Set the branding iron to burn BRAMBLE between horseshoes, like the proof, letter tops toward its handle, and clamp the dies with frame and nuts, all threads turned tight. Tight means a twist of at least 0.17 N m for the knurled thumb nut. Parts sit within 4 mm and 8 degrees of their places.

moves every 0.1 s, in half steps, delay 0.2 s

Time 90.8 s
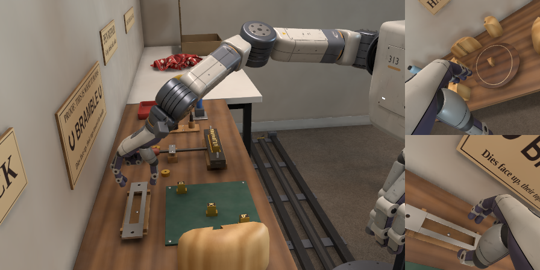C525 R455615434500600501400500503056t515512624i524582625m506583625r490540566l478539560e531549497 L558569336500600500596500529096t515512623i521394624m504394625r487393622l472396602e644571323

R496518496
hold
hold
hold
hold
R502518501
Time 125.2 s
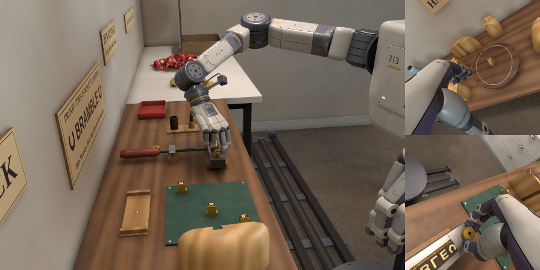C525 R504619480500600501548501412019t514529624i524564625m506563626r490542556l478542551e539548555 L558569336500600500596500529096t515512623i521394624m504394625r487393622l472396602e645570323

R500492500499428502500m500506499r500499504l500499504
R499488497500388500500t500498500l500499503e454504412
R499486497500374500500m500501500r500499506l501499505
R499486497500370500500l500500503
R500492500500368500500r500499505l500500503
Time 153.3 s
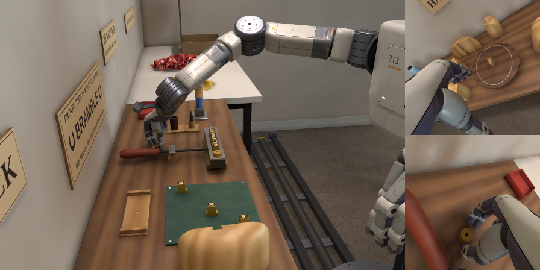C525 R456631517500600500443500582035t515522624i524572625m506571626r490541566l479539559e533551541 L558569336500600500596500529096t515512623i521394624m504394625r487393622l472396602e645570323

Rt500504500i500494500m500494500
Rt500503500i500495500m500494500
Rt500504500i500494500m500494500
Rt500499500i500499500m500494500
Rt501503499i499498499m500498499
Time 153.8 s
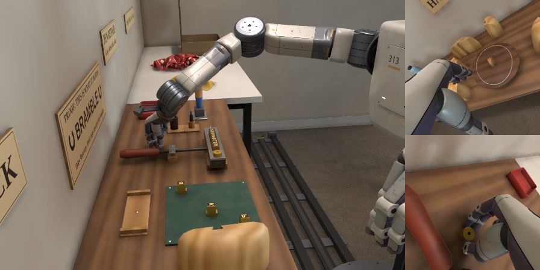C525 R456632517500600500443500582021t515528624i524564626m506563626r490541566l479539559e533552541 L558569336500600500596500529096t515512623i521394624m504394625r487393622l472396602e645570323

Rt501509498i499496499m500497498r500500498l500500498
Rt501513496i499495498m500497497r500500497
R500498500t500510498i500496499m500497498l501500497
R500484500t500510498i499495498m500496498r500500497
R500464500i499494498m500495498r500500497l501501498
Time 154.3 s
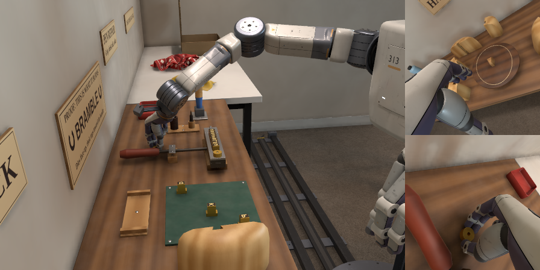C525 R456632517500600500443500582018t515529624i524562626m506561625r490541564l479539558e533552541 L558569336500600500596500529096t515512623i521394624m504394625r487393622l472396602e645570323

R500438500l500500498
R503420499500498500500r500500497l500500498
R518418504503490499500t501511497l500500498
R538430512503480499500r500501497l500501498
R566452524500462500500t502512497m499494498l500501498
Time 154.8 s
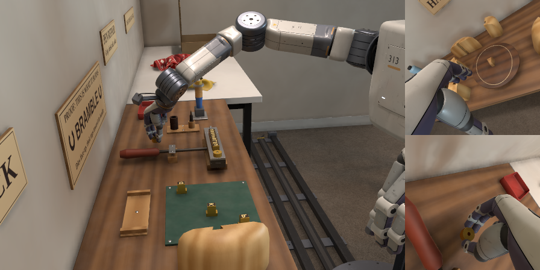C525 R456622517500600500443500582018t514529624i524562625m506561625r490540560l479540555e534547543 L558569336500600500596500529096t515512623i521394624m504394625r487393622l472396602e645570323

R591474532498446499500t502513497i499493499r500501498l500501498e574494629
R604490534498432499500r500501498e592518639
R606498535500424500500i499493498l500501499
R603500531500422500500r500501499
R602502528499424497500
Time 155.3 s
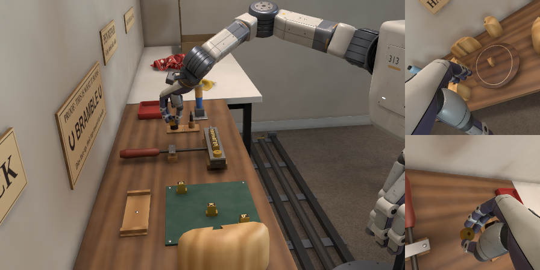C525 R473611523500600500418500557017t515529624i524562626m506561625r490541557l478541552e549542568 L558569336500600500596500529096t515512623i521394624m504394625r487393622l472396602e645570323

R590504525499434497500
R574510521500446500500
R552516517500464500500
R535522511500478500500
R515516505499490497500
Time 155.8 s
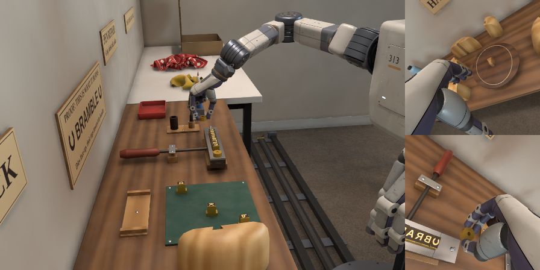C525 R496611529499600500400499502017t515529624i524562625m506561625r490542556l478542551e576553591 L558568336500600500596500529096t515512623i521394624m504394625r487393622l472396602e645570323

R505508503
hold
R500500500
hold
R499500497
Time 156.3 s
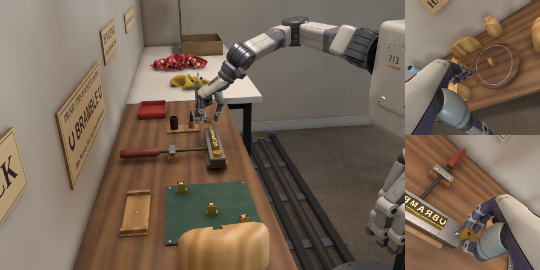C525 R500614531500600500400500491017t515529624i524562625m506561625r490542556l478542551e582557594 L558569336500600500596500529096t515512623i521394624m504394625r487393622l472396602e645570323

R499502493
R501502489
R502502487
R501502489
R500502491t500513496r499501500
R501504494
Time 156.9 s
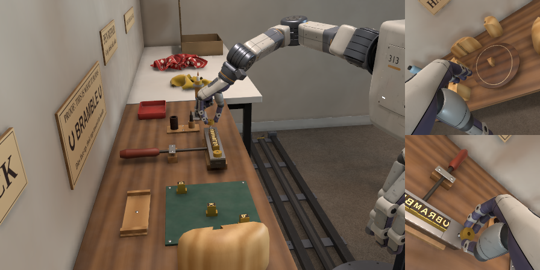C525 R501615529500600500400500492017t515529624i524562625m506561625r490542556l478542551e580556593 L558569336500600500596500529096t515512623i521394624m504394625r487393622l472396602e645570323

R501506498
R500508500
R500508500
R500510500
R500510500
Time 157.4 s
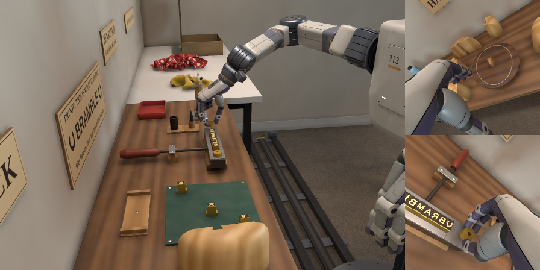C525 R501616528500600500400500491017t514529624i524562625m506561625r489543556l478542551e579556593 L558569336500600500596500529096t515512623i521394624m504394625r487393622l472396602e645570323

R500510500
hold
hold
hold
R500500500500542500500t502513496e475500488 Le502500501
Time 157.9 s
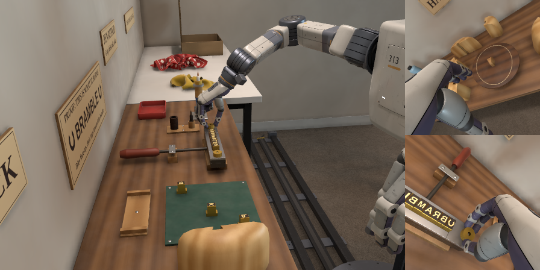C525 R500618528500600500400500491017t514530624i524562625m506561626r489543556l478542551e579556593 L558569336500600500596500529096t515512623i521394624m504394625r487393622l472396602e645570323

R500502500500582500500t503514496i498492498m500493497
R501502498502610501500
R498500499502622501500
R498502499500630500500e393476415
R498502499500632500500
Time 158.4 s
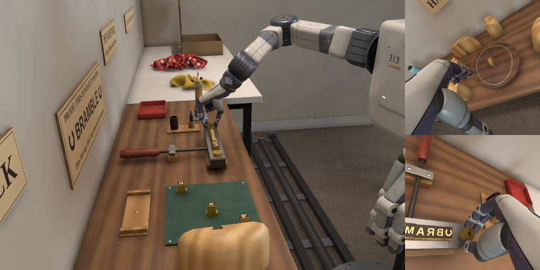C525 R501618528500600500411500545017t514530624i524562626m506561625r489543556l478542551e570555588 L558569336500600500596500529096t515512623i521394624m504394625r487393622l472396602e645570323

R498500499503632499500
R498502499501630498500e429484418
R498502499501630498500e443466422
R498500499501630498500e460468437
R498500499501630498500e468486448
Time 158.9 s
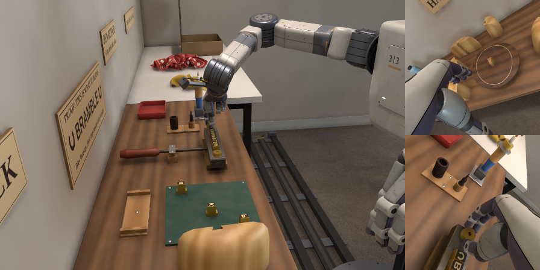C525 R501618528499600500501500600017t514530624i523562626m506561625r489543556l478542551e548551569 L558569336500600500596500529096t515512623i521394624m504394625r487393622l472396602e644571323

R497500501500632500500e480498468
R497500501500632500500
R497500501497632501500
R497500501497632501500e514514525
R499502502499632502500
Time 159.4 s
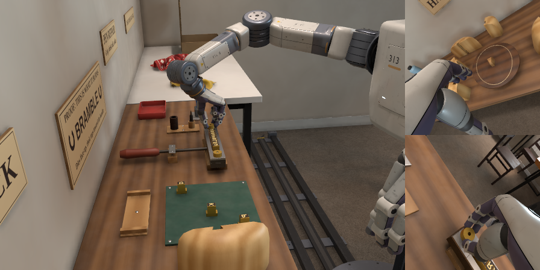C525 R501618528500600501590499544017t514530624i523562626m506561625r489543556l478542551e541548558 L558569335500600500596500529096t515512623i521394624m504394625r487393622l472396602e645570323

R499500502499630502500
R498500504497632501500m500494498
R498502504497632501500t501507499i500496499m500497499
R498502504499630502500t500499500i500501500m500501500
R499498502499600502500t500497500i500503500m500502500
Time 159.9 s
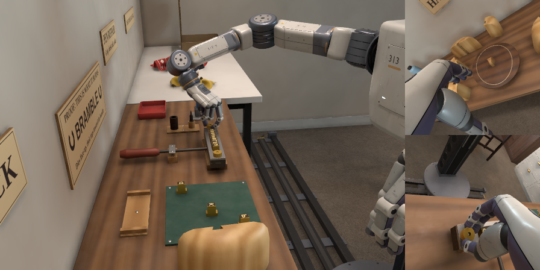C525 R501618528500600501579500439017t514530624i523562626m506561625r489543556l478542551e548552569 L558569335500600500596500529096t515512623i521394624m504394625r487393622l472396602e645570323

R499496502497550501500t501496500i499505500m500504500
R497494501497484501500t501494500i500508500m500507500r500499502l500499502
R497490501499424502500t501496500i500506500m500507499r501497504l501498503
R498488499499386502500t501499500r501497504l500499503
R499484497500372500500i500500499m500501500r500499506l501499505e428482420
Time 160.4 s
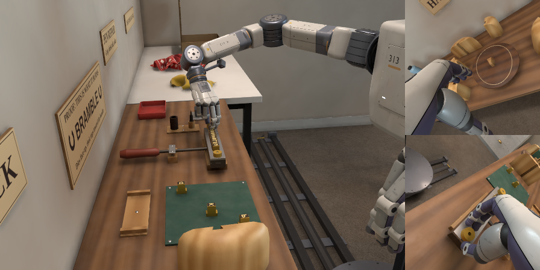C525 R501618528500600500547500412029t514524624i523568626m506568626r490542557l478541552e559553580 L558568336500600500596500529096t515512623i521394624m504394625r487393622l472396602e645570323

R499486497501370498500
R500490500503368499500l501499504
R500496500502370501500r500500502l500500502
R500500500500368500500r500500502e479480465
R500500500501368498500l500500501e490462475
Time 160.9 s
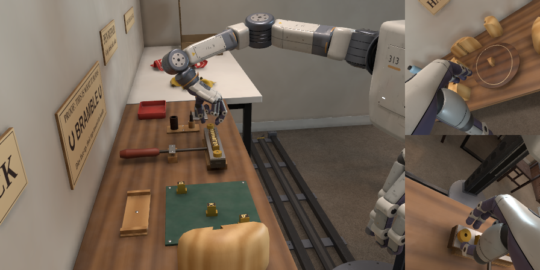C525 R501615528499600500600501499031t515524624i524569625m506570626r490540564l479539558e544550563 L558569335500600500596500529096t515512623i521394624m504394625r487393622l472396602e644571323

R500498500503370499500
R500498500502372501500e512466508
R500500500500372500500
R500500500501370498500
R500500500501370498500
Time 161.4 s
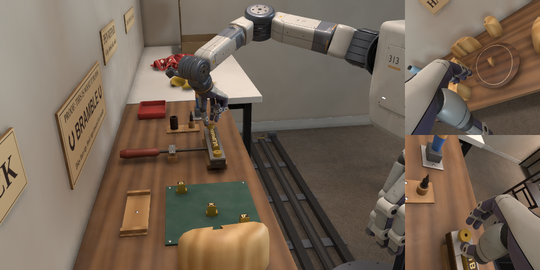C525 R500615528499600500545500589031t515524624i524569625m506570626r490540566l478539559e543543559 L558569335500600500596500529096t515512623i521394624m504394625r487393622l472396602e645571323

R500500500500370500500
R502500501500370500500e573526588
R502504501500370500500e587550595
R501510503499370502500t500501500m501498499
R499516502499376502500t500504500i500497500m501495499
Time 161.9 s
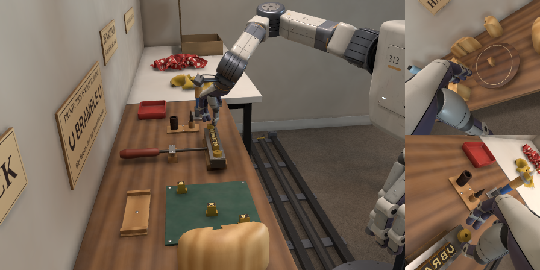C525 R501615528501600500439500579031t515524624i524569625m506570626r490540566l478539559e554543574 L558569335500600500596500529096t515512623i521394624m504394625r487393622l472396602e645571323

R499514502499384502500m500495500
R499512502499402502500t500504500m500496500
R498508504499442502500t500504500i500497500m500496500
Rt500504500i500497500m500495500
Rt500499500m500501500
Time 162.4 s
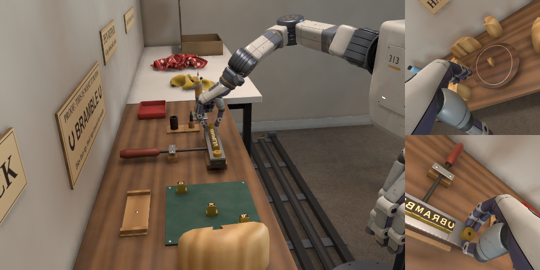C525 R501618528500600501400500496023t515528624i524567625m506565625r490540566l478539559e577555592 L558569336500600500596500529096t515512623i521394624m504394625r487393622l472396602e645570323

R498500499498500499500i500497501
Ri500497501
R499500502i500496500
Ri500496499
R500500500500502500500t500505499m500498500
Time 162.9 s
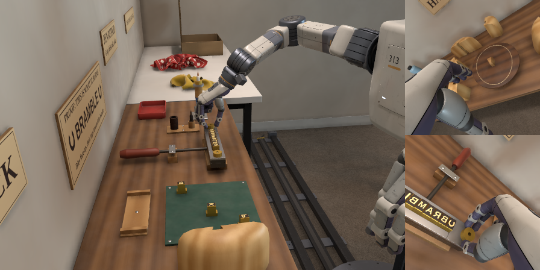C525 R500618528500600500400500491022t515527624i524563626m506565625r490540566l478539559e579556593 L558569336500600500596500529096t515512623i521394624m504394625r487393622l472396602e645570323

R502502501500532500500t501508498i499496498m500497499r500500497l501500497
R502502501500572500500i499496499e450490475
R500502500500604500500t501506499r500500497
R498500499500622500500t501506499i499493498m500497499r500500497l500500498
R498500499500628500500t501508499l500500498
R498500499501630498500t502510498i499493498m500497499r500500497l501501498e401478415
